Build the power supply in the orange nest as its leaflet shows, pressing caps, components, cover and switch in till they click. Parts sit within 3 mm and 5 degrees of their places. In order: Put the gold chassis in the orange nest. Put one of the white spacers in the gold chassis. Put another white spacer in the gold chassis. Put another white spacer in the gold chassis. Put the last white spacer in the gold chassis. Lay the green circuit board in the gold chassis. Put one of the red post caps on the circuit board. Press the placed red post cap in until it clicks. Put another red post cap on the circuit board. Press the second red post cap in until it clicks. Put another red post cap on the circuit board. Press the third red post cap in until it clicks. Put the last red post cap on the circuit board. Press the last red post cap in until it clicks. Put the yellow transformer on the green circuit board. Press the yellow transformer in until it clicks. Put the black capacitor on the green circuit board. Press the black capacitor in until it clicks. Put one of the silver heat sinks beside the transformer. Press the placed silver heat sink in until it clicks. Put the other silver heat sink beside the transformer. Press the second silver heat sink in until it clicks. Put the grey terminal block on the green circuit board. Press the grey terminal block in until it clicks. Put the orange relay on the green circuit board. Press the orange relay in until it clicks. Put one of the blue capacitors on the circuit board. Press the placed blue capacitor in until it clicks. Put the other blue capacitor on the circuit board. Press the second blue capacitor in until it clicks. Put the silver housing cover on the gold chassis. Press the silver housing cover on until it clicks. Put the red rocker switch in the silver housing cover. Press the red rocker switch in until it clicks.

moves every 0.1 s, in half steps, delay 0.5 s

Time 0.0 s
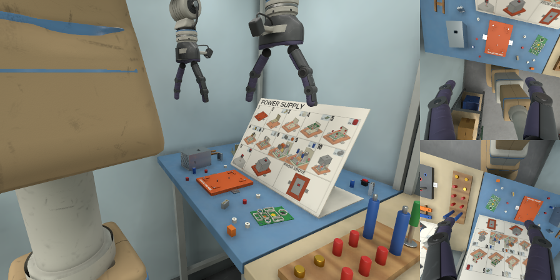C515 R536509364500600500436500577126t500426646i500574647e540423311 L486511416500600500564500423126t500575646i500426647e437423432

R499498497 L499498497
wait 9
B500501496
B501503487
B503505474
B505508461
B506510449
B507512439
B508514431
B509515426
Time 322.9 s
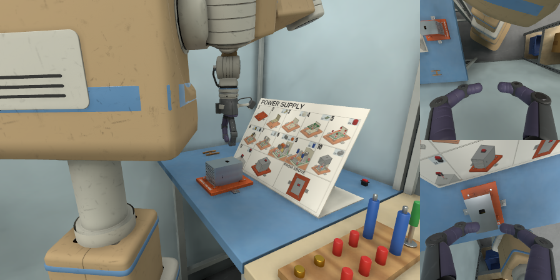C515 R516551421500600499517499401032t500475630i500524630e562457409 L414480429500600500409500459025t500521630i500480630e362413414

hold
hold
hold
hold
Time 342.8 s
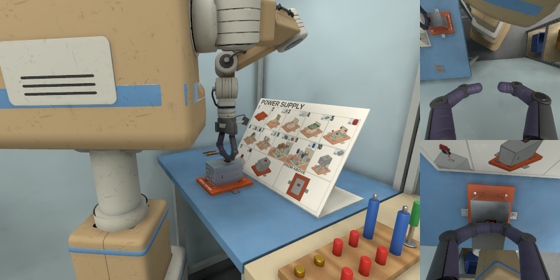C515 R514565423500600500547500412000t500494628i500504629e559467424 L417480438500600500409500459025t500521630i500480630e365413422

Rt500493501i500511502
R498494499
hold
hold
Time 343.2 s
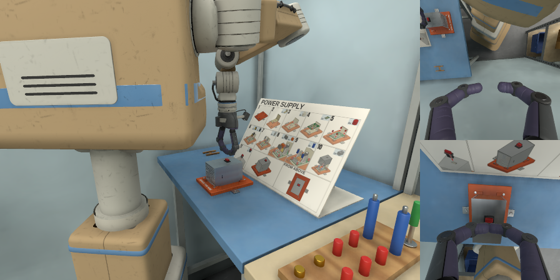C515 R515560422500600500547500412000t500490628i500506628e559464424 L417480438500600500409500459025t500521630i500480630e365413422

hold
hold
R500498496
hold
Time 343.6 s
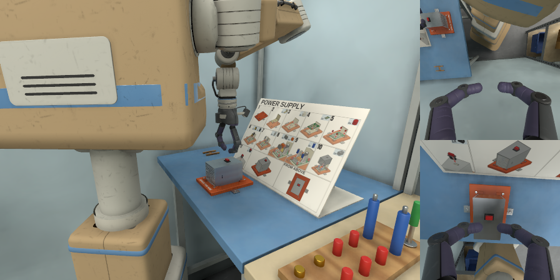C515 R514558422500600500547500411024t500479630i500520631e560461423 L417480438500600500409500459025t500521630i500480630e365413422

hold
R497498497
hold
hold
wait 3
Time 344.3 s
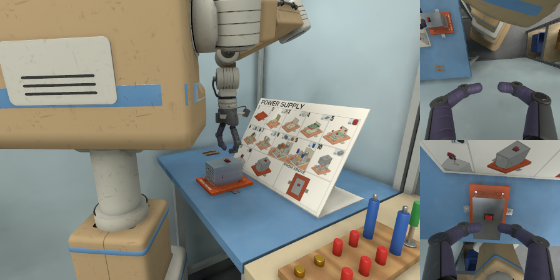C515 R515558422500600500547500411024t500479630i500520631e560461423 L417480438500600500409500459025t500521630i500480630e365413422

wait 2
R499496497500524500500t500496500i500504500
R499494497500550500500
R498494499500568500500
R498494499500574500500e496492500
R499494497500576500500
R499494497500576500500
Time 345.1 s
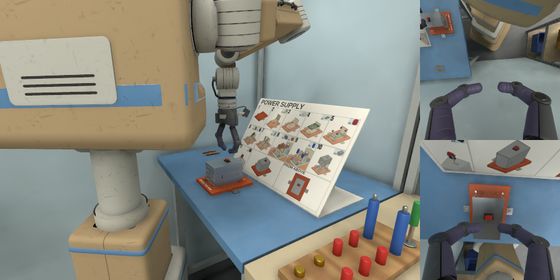C515 R514558422500600500541500409025t500479630i500520631e560461423 L417480438500600500409500459025t500521630i500480630e365413422

R499494497500578500500
R498494499500578500500
R498494499500578500500
R499492497500576500500e498490499
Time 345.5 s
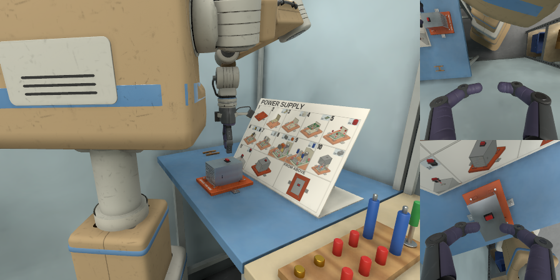C515 R515558422500600500491500400032t500475630i500524631e560460423 L417480438500600500409500459025t500521630i500480630e365413422

R499492497500570500500
R497494497500558500500
R497496497500536500500
hold
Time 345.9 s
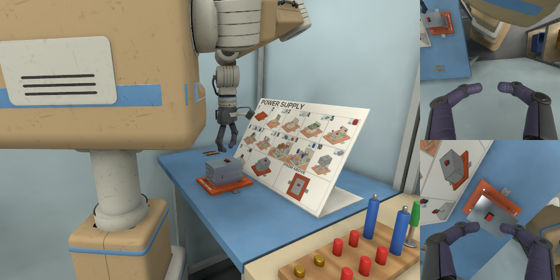C515 R515557422500600500439500421032t500475630i500524631e560460422 L417480438500600500409500459025t500521630i500480630e365413422

R498498499500502500500
hold
hold
R499496497
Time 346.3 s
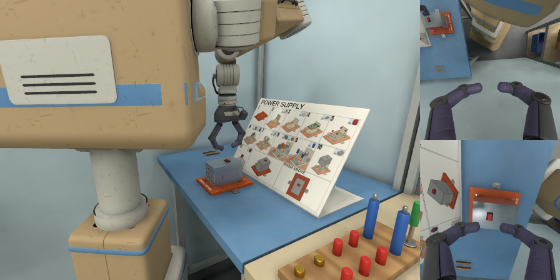C515 R514556422500600500412500453032t500475630i500524631e560459422 L417480438500600500409500459025t500521630i500480630e365413422

hold
hold
hold
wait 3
R495484502t500495500i500506500
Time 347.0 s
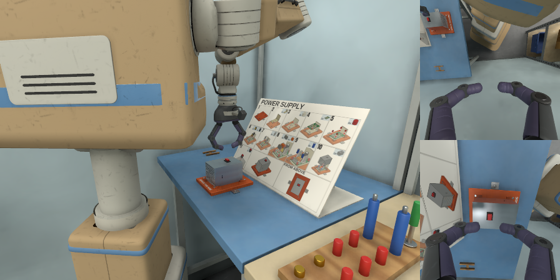C515 R515556422500600500412500453032t500475630i500524631e560459422 L417480438500600500409500459025t500521630i500480630e365413422

R492466508t500494500i500507500
R486440512
R479420515
R475408513e485426479
R476408510
R479416504
R483432499
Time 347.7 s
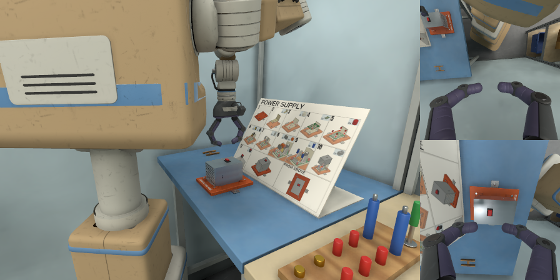C515 R513549424499600500412500453043t500470630i500529631e559453421 L417480438500600500409500459025t500521630i500480630e365413422

R486454496
R491470496
hold
hold
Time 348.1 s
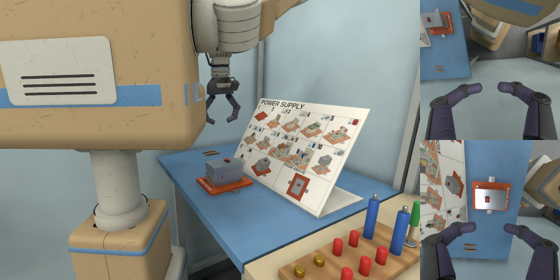C515 R509531426500600501412500453045t500469630i500531631e557439416 L417480438500600500409500459025t500521630i500480630e365413422

R499498497
hold
hold
hold
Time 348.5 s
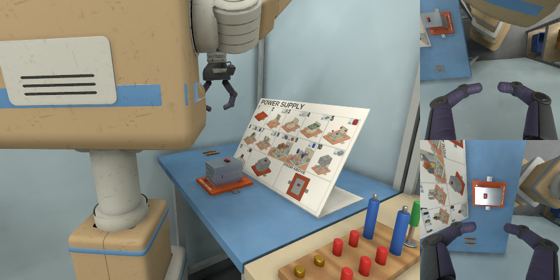C515 R507524426500600500412500453045t500469630i500531631e556435413 L417480438500600500409500459025t500521630i500480630e365413422

hold
hold
hold
hold
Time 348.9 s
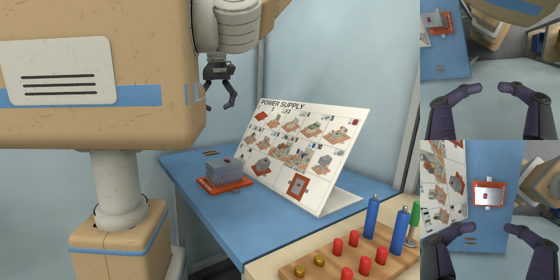C515 R507524426500600500412500453045t500469630i500531631e556435413 L417480438500600500409500459025t500521630i500480630e365413422

hold
hold
hold
hold
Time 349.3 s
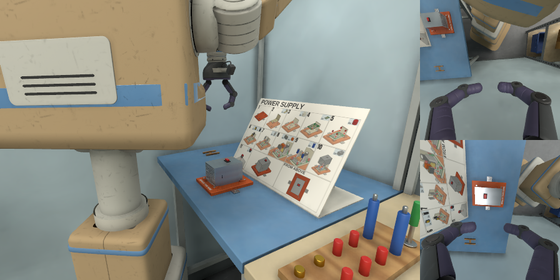C515 R507524426500600500412500453045t500469630i500531631e556435413 L417480438500600500409500459025t500521630i500480630e365413422

done
